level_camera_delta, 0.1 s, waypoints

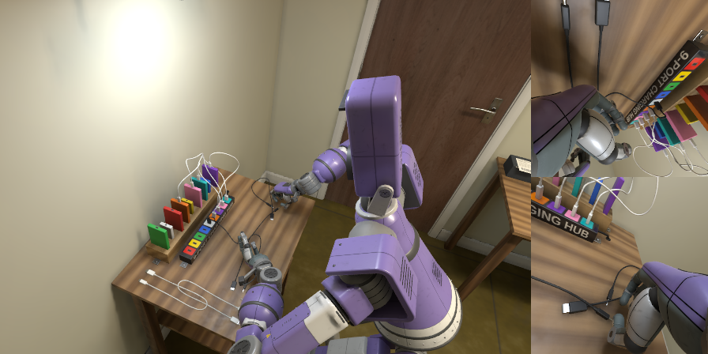R 143 1020 980, -3 100 2, -73 -4 69, 7, tips 18 31 106, 18 63 108, 6 44 75, -10 40 66. L -4 936 728, -40 -31 86, 2 -94 -33, 20, tips 15 -29 124, 24 -64 125, 6 -64 125, -10 -40 66. Base. Camera 1049, 5 66 75, 100 -8 0

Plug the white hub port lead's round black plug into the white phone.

R501527490500498500501t500499501i499500500m500500500r500500501 L500499500500500500499t500500500i500500500m500500500r500499500 B500500500
